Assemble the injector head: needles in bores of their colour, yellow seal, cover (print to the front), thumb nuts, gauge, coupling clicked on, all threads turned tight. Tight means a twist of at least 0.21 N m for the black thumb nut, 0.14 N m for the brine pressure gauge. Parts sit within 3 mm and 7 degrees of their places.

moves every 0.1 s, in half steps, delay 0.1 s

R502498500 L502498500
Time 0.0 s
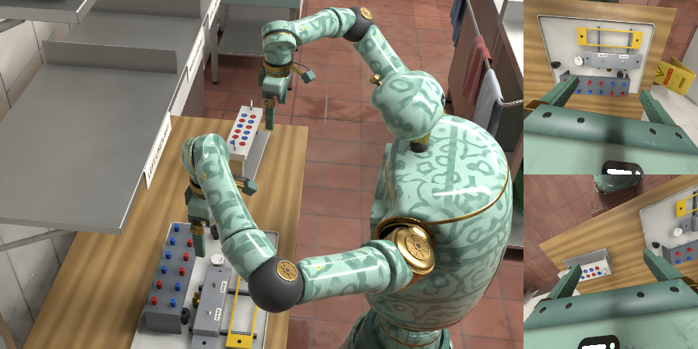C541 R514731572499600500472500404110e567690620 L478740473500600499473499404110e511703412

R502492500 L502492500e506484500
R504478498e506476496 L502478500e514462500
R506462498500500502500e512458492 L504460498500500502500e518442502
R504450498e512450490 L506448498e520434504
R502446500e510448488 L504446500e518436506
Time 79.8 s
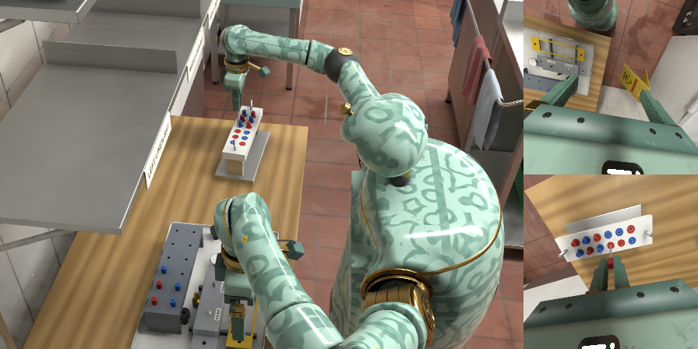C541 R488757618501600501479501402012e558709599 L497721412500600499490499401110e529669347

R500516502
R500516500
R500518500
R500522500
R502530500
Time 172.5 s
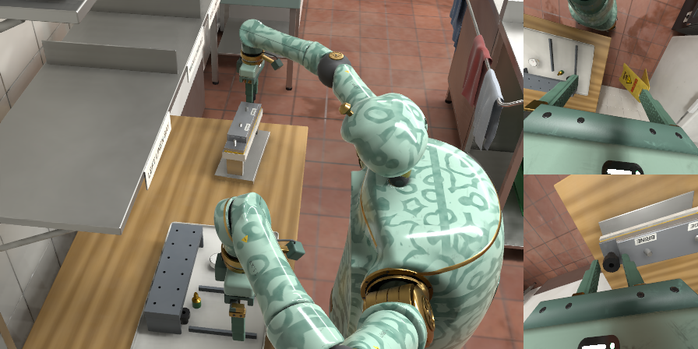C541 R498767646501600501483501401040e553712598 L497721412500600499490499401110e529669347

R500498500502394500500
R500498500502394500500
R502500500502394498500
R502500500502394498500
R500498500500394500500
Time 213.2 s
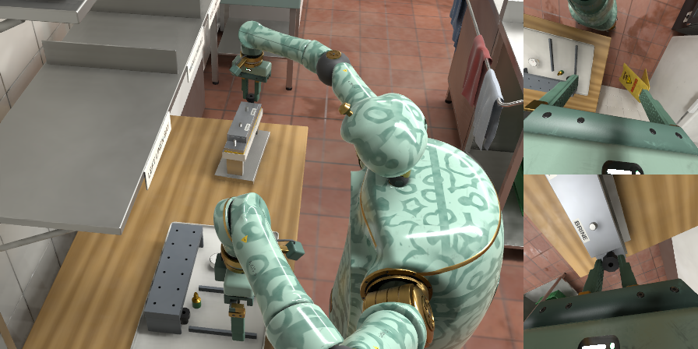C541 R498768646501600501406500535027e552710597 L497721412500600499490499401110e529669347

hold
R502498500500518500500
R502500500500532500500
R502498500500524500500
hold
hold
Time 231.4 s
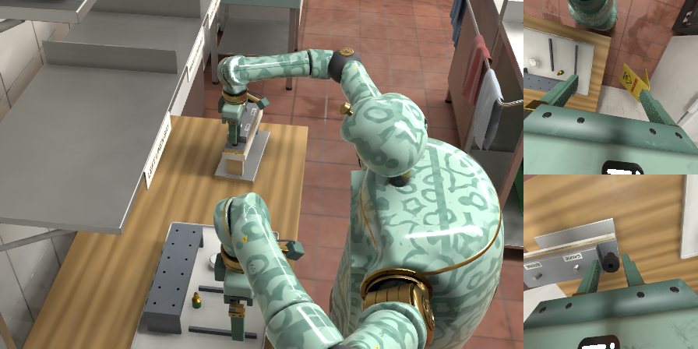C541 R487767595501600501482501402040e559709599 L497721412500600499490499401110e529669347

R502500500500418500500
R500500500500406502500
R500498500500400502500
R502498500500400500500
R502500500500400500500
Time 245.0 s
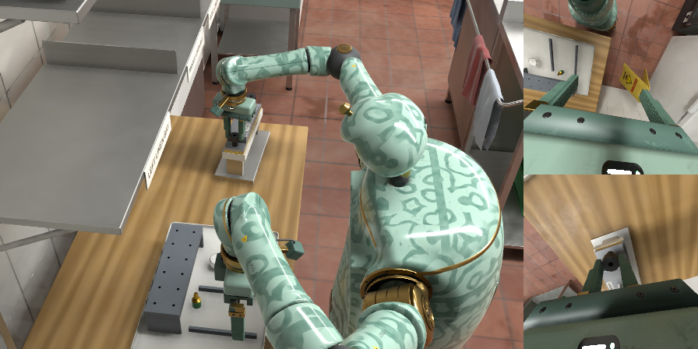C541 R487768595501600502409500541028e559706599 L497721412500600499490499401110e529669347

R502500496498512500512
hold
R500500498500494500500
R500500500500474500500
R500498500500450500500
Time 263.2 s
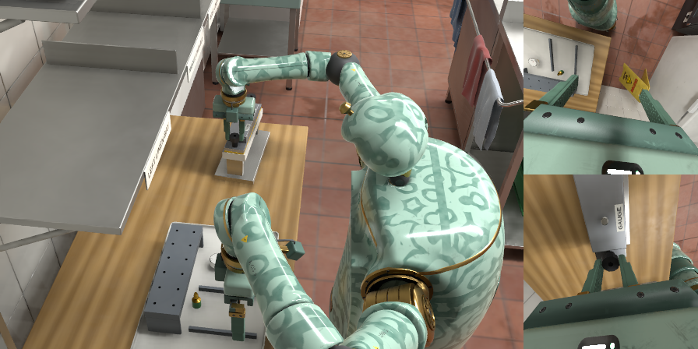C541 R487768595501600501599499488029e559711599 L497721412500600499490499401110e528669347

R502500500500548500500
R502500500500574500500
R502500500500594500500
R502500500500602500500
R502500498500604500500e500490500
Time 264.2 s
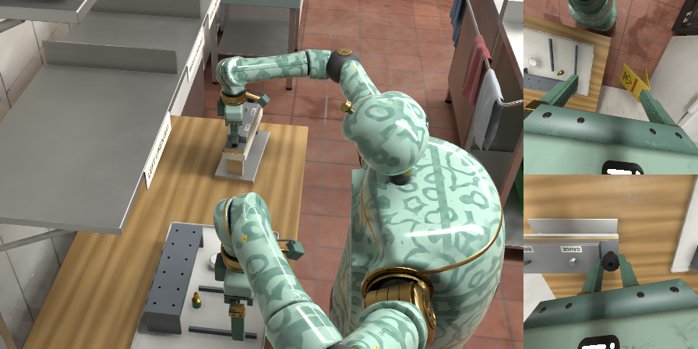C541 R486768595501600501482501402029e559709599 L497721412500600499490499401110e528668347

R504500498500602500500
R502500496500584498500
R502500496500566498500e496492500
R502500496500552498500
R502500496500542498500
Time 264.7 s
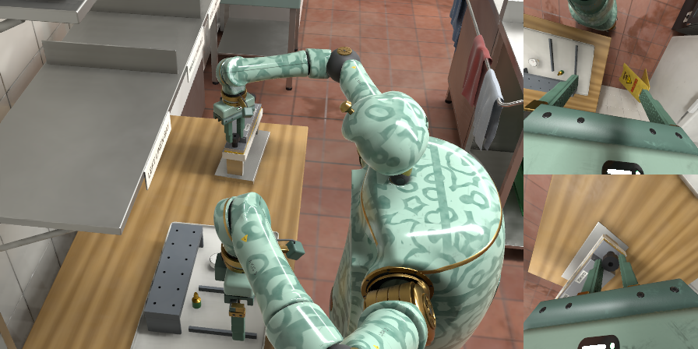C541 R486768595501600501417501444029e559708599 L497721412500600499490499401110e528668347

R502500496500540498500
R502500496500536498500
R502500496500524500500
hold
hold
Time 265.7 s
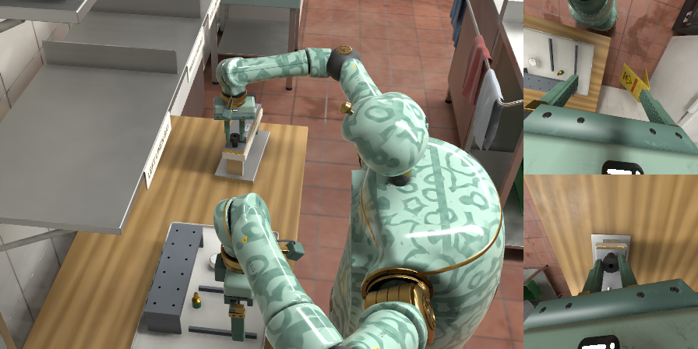C541 R487768595501600501400501497027e559708599 L497721412500600499490499401110e528668347

R502500502500510500500
R502500502500518500500
R502500502500514500500
hold
hold
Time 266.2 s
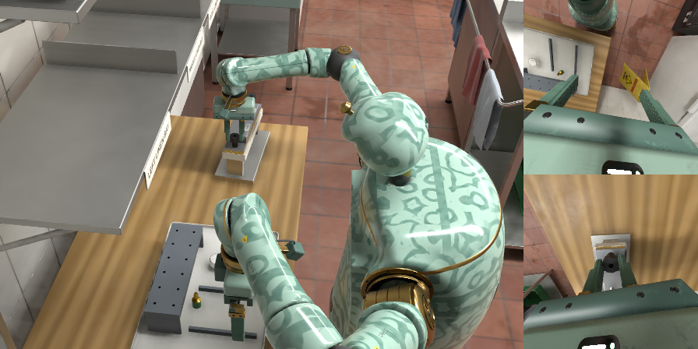C541 R487768595501600501400501504027e559708599 L497721412500600499490499401110e528668347

R502500502500504500513
hold
hold
hold
R500498498500488500500
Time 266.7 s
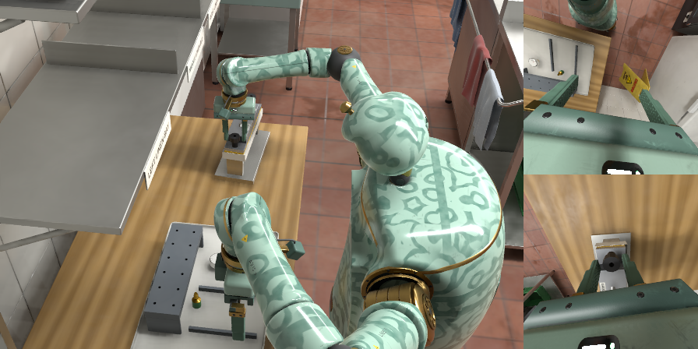C541 R487769595501600501400501505040e559708599 L497721412500600499490499401110e528668347

R500498498500464500500
R500500500500446500500
R500500500500442500500
R500484500500456500500
R500460498500478500500e500484500 Le502500500
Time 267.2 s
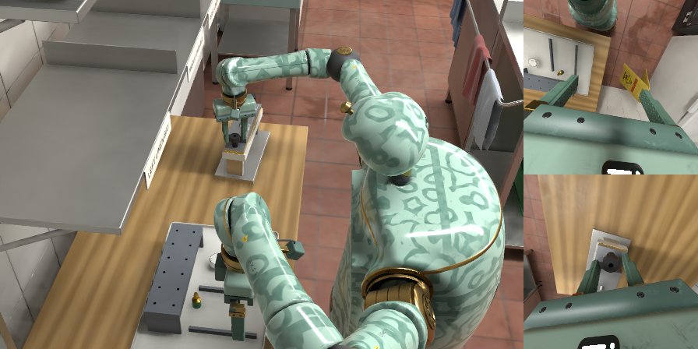C541 R487767595501600501407501464040e559708599 L497721412500600499490499401110e528668347

R500448492500488500500
R498450482500484500500
R494466472500474500500
R492484468500468498500
R494496464500466498500
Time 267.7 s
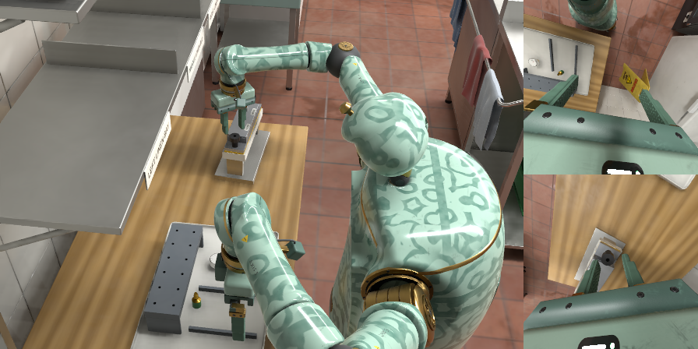C541 R485757590501600501416502446040e557704598 L497721412500600499490499401110e529668347

R494500460500464500500
R495504454498464500500
R495508446498464500500
R495514432500466500504
R495522416500468500500
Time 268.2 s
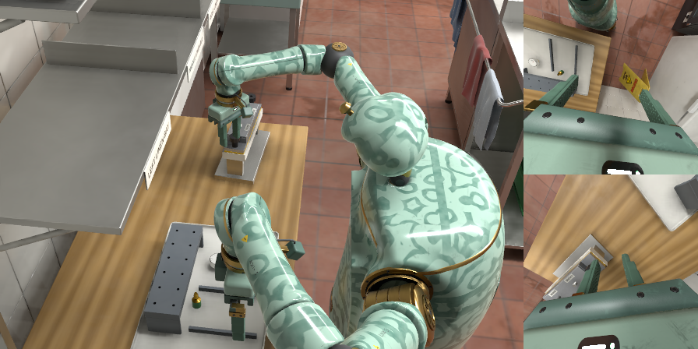C541 R483759575501600501439502421044e552704597 L497721412500600499490499401110e529668347

R497528406500472500503
R499528402500474502500e458496484
R499530402498476502503e456492480
R497530402498476500500e446502473
R497530402500476500503e442504469
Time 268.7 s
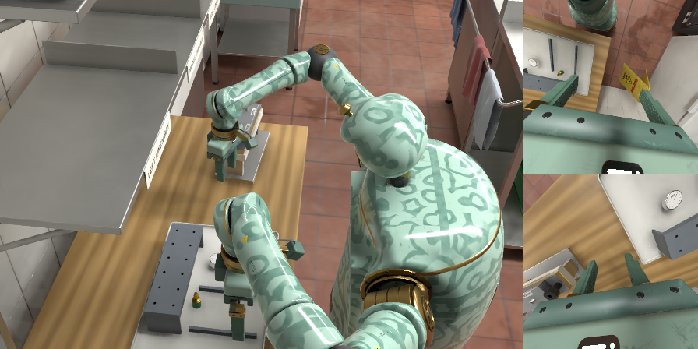C541 R482766552500600502459502409050e543704593 L497721412500600499490499401110e529669347

R499530402500476500500
R499528402498476502503
R499530402498476502500
R495532404498478500500
R491536408498482500500
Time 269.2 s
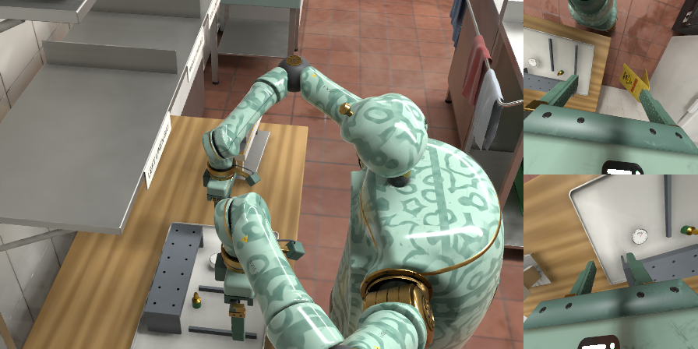C541 R481775524500600501481501402056e526706582 L497721412500600499490499401110e529669347

R487538422500488502500
R485534442500494502500
R488522464498498500503
hold
hold
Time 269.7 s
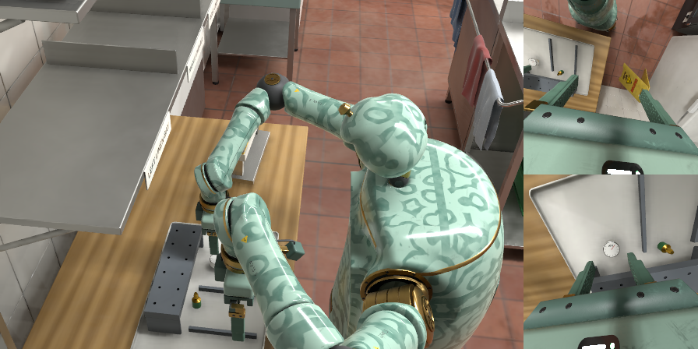C541 R478784508500600501489501401059e513711569 L497721412500600499490499401110e529669347

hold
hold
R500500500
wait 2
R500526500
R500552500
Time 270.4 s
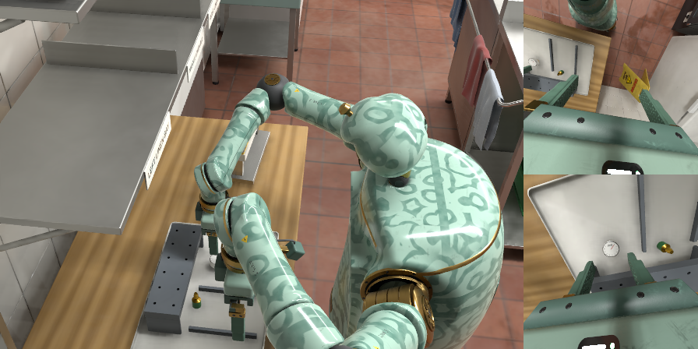C541 R478786508500600501489501401059e513712569 L497721412500600499490499401110e529669347

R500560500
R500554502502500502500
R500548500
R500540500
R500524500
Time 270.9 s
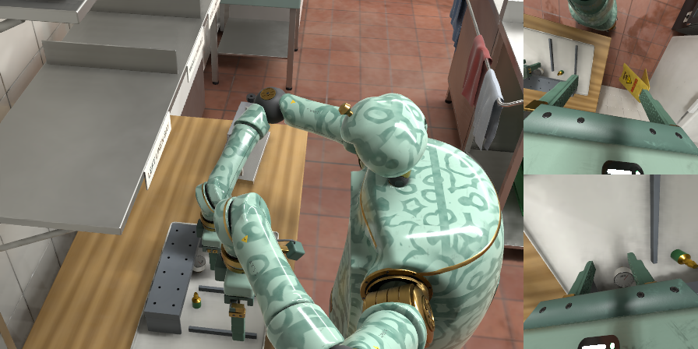C541 R478800508499600502489501401059e512721567 L497721412500600499490499401110e529669347

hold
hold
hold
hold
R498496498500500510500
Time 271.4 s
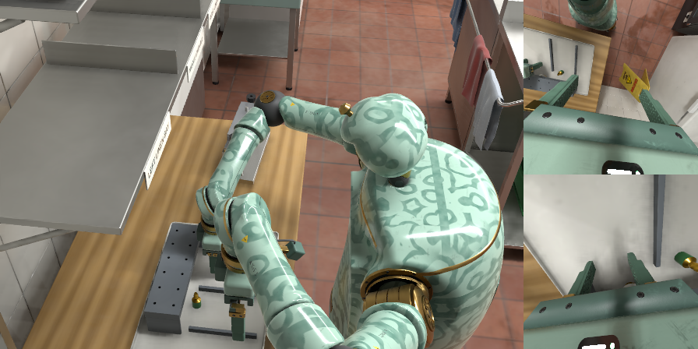C541 R478801508499600502489501401059e512721567 L497721412500600499490499401110e529669347

R494494496502500520500
R490492494504500530500
R488490492504500536500
R486488492504500538500
R486488492504500538500
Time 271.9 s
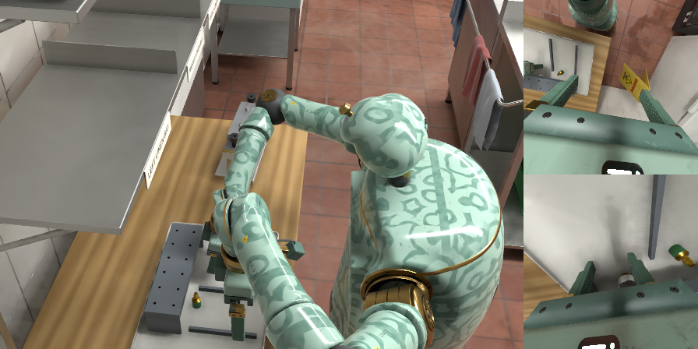C541 R475799506475597504489501401059e513721568 L497721412500600499490499401110e529669347

R488488492504500538500
R488488492504500538500
R488486492506500538500
R488486492506500538500
R488486492504498538500
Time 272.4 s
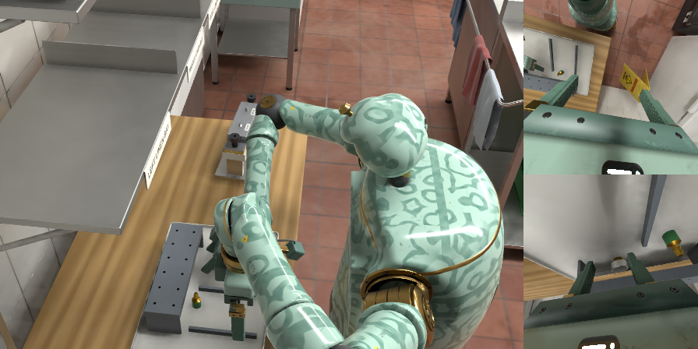C541 R471795504439579508488501401059e513726567 L497721412500600499490499401110e529669347

R488486492504498536500
R490486494504500530500
R494490494504500524500
R498494496502500514500
hold
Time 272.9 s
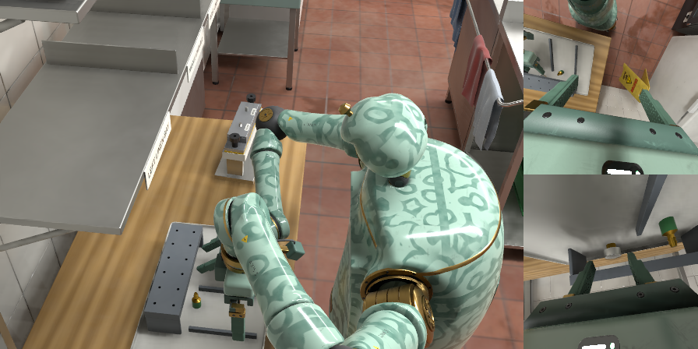C541 R469792502422561509489501401059e513733565 L497721412500600499490499401110e529669347

hold
hold
hold
R480514502e494494494
R462526502498502500500e492496488
R458528502e494502488
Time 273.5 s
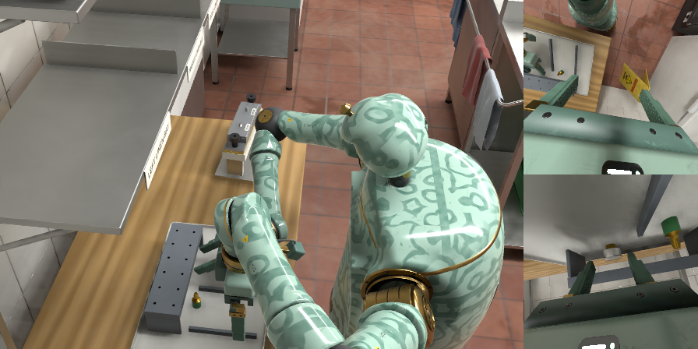C541 R466794502422561510488501401059e513732564 L498721412500600499490499401110e529669347

R464526504e494504490
R468524504e496506492
R472520504e496502492
R484512502
hold
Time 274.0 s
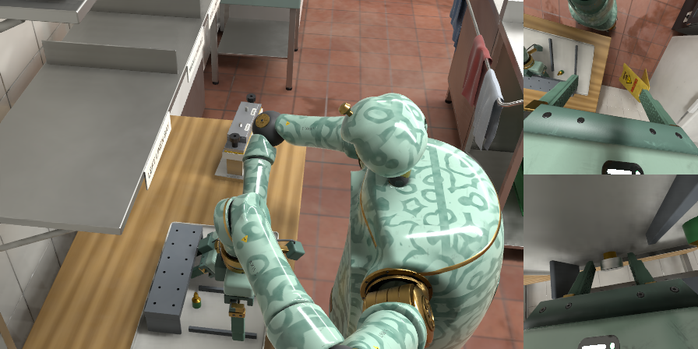C541 R456801503422561510488500401059e511733561 L497721412500600499490499401110e529669347

hold
hold
R500498500500500500469
hold
hold
hold
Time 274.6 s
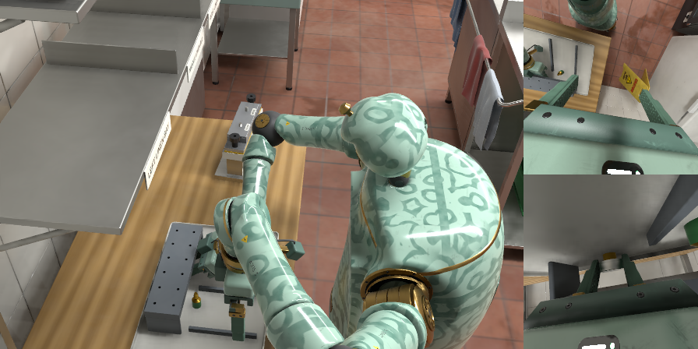C541 R456801503422562510488500401038e511733561 L497721412500600499490499401110e529669347

R504498500
R516488498
R530478498
R542478498
R550482501e508504512
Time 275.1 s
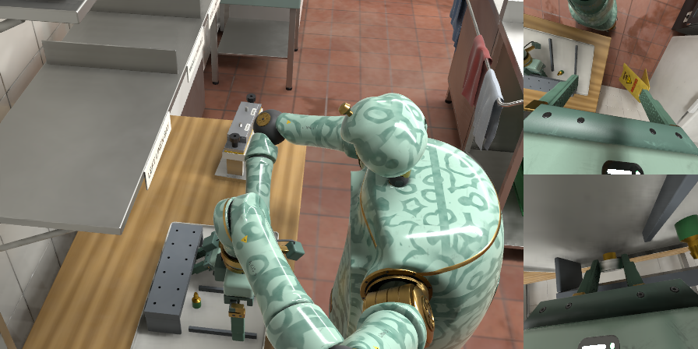C541 R461798503422562509488500401038e512733562 L497721412500600499490499401110e529669347

R556488507e512506514
R556492517e518508522
R539490548e531490546
R521484578e545468571
R513476596e559452581
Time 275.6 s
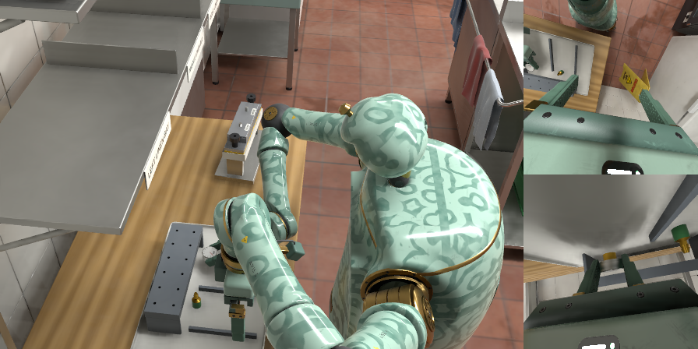C541 R473795510422561509488500401038e517733570 L497721412500600500490500401110e529669347

R511470600
R507458594500500502500e593460581
R505448590
R501440588
R499436584
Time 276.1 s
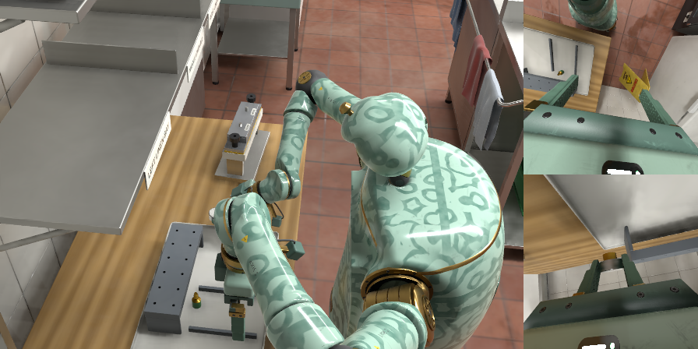C541 R476783539421561509488500401038e545719594 L497721412500600499490500401110e529669347

R501436582
R505436584500502500500
R511440588500504500500
R517444590500506500500
R521450590500508500500
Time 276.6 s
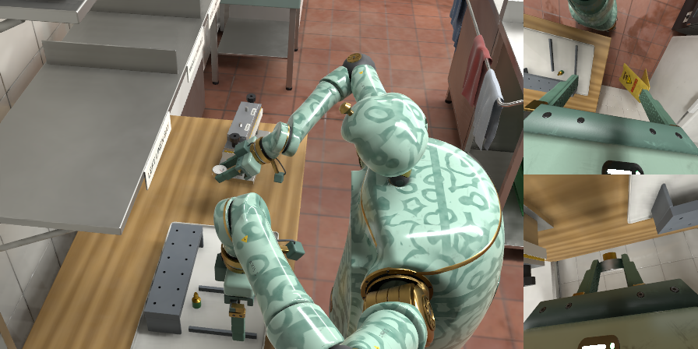C541 R478766563422562511486500401038e576714601 L497721412500600499490500401110e529669347

R525454592502508500500e594520491
R527460594502508498500
R527466596502506498500
R525478602502504500500
R523488602e554510485
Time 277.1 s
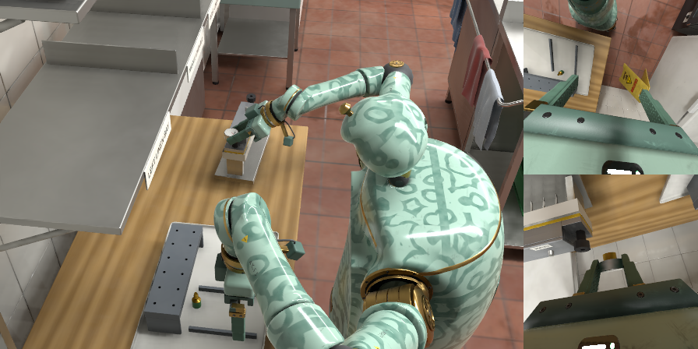C541 R485757586424563516480501402038e595718598 L497721412500600499490500401110e529669347

R523492600502502500500e538510486
R519496594e528508490
R513510568
R510520540
R506516518
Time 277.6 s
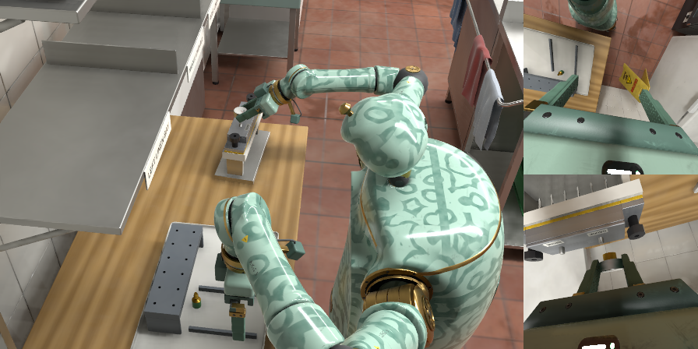C541 R490758609424563517479501402038e604720595 L497721412500600499490499401110e529669347

hold
R500500500
hold
R500500500500500502500
R500506498500500504500
R500514498500500504500
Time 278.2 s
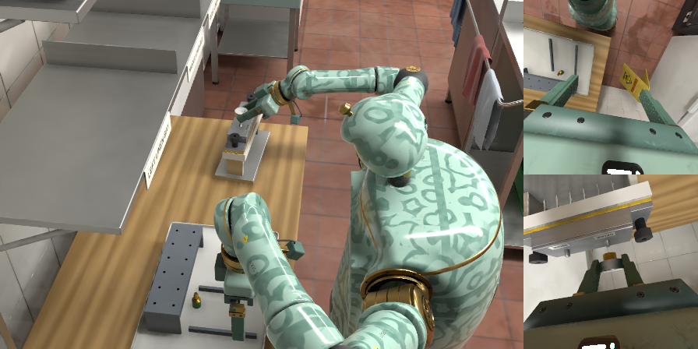C541 R490759611424563517479502402038e605720595 L497721412500600499490499401110e529669347

R500516500502500504500
R500514500
R500514498
R500514498
R502510500
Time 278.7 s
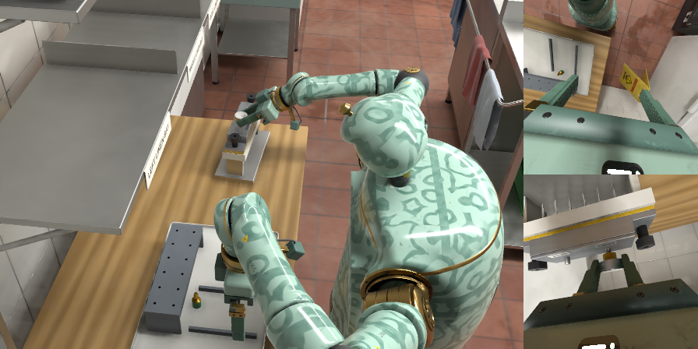C541 R490763611422560518479502402038e605721595 L498721412500600499490499401110e529669347

hold
hold
R502496500
R502484500
R500482498
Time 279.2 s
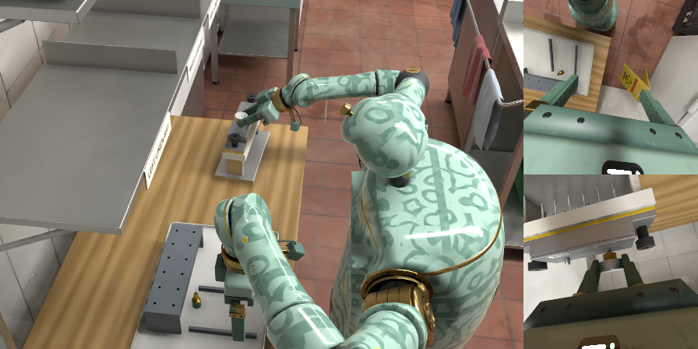C541 R490762611422561518479502402038e605720595 L497721412500600499490499401110e529669347

hold
R500496500
hold
hold
R502498500
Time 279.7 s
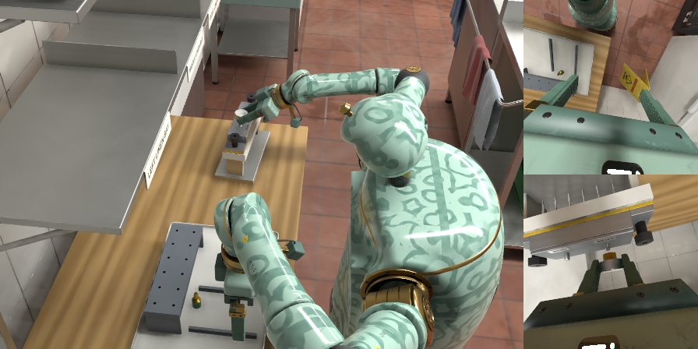C541 R490761611423561518479502402038e605720595 L497721412500600499490499401110e529669347

R504498500
R504504502
R502512502
R500518500
R500516498
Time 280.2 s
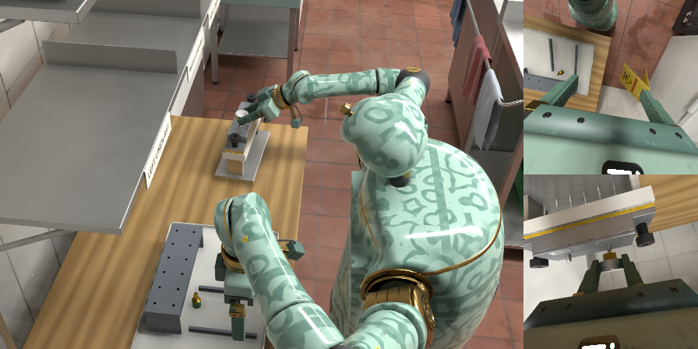C541 R491763611423561518479502402038e605720595 L497721412500600499490499401110e529669347

R500510498
hold
R502510500498500496500
hold
hold
